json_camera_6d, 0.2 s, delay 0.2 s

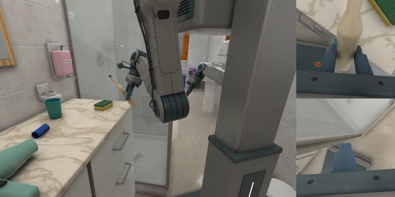R 286 -30 1078, -47 82 32, 73 15 67, 0. L -112 -11 776, -36 91 23, -35 -35 87, 29. Camera 1183, 0 -95 -32
{"right": {"position": [0.286, -0.030, 1.078], "rotation": [-0.505, -0.548, 0.667, 0.725, 0.150, 0.672], "gripper": 0.000}, "left": {"position": [-0.112, -0.011, 0.776], "rotation": [-0.868, -0.230, -0.440, -0.347, -0.352, 0.869], "gripper": 0.029}}

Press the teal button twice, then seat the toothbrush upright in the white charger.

{"right": {"position": [0.272, 0.053, 1.024], "rotation": [-0.524, -0.632, 0.571, 0.600, 0.202, 0.774], "gripper": 0.001}, "left": {"position": [-0.043, 0.081, 0.758], "rotation": [-0.792, -0.043, -0.608, -0.595, -0.165, 0.787], "gripper": 0.019}}
